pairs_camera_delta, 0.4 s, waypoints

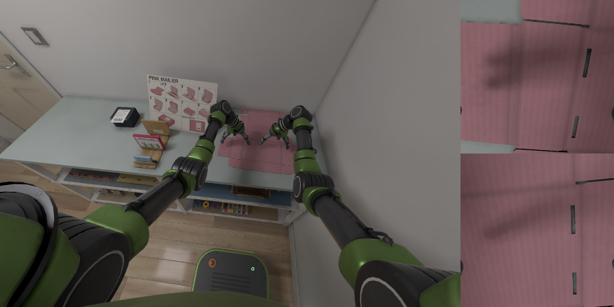R 244 -51 938, 1 54 84, 99 12 -9, 126, tips 0 -75 146, 12 74 147, -12 74 147. L 30 -68 949, 1 54 84, 99 12 -9, 126, tips 0 75 145, 12 -74 147, -12 -74 147. Base. Head 7 54. Camera 1586, 0 -58 -81

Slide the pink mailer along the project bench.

R: position x=+0 y=+24 z=+26 rotation rx=+0.1 ry=+0.0 rz=+0.0 thumb thumb_x=+0 thumb_y=+0 thumb_z=+0 index index_x=+0 index_y=+0 index_z=+0 middle middle_x=+0 middle_y=+0 middle_z=+0 | L: position x=+0 y=+24 z=+26 rotation rx=+0.1 ry=+0.0 rz=+0.0 | base forward=+0 left=+1 turn_left=+0.0 | head pan=-0.1 tilt=+0.0
